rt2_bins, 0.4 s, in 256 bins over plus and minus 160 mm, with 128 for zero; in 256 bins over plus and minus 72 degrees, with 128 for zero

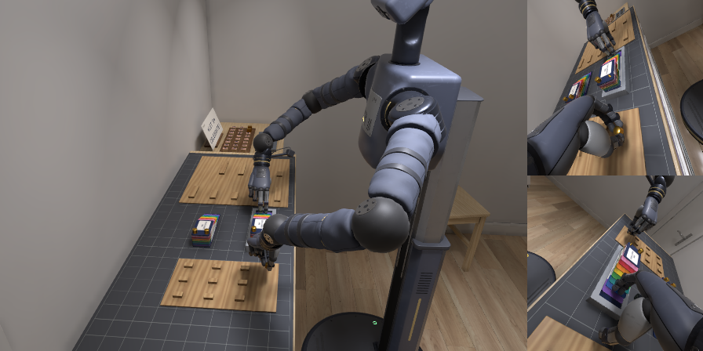R 425 -122 53, 1 2 -100, 5 100 2, 68, tips 15 5 124, 24 88 125, 7 88 125, -10 41 66, -22 39 59. L 403 210 62, 0 0 -100, -36 93 0, 8, tips 15 -36 124, 24 -59 125, 6 -59 125, -10 -42 57, -22 -41 52. Base. Camera 390 1066 802, 3 -88 -47, -100 -3 0

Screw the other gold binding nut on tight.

0 128 128 128 128 128 128 68 128 128 128 128 128 128 127 127 129 128 128 128 128 128 128 129 118 139 127 128 115 255 128 128 128 128 128 128 128 128 128 128 128 128 128 128 128 128 128 128
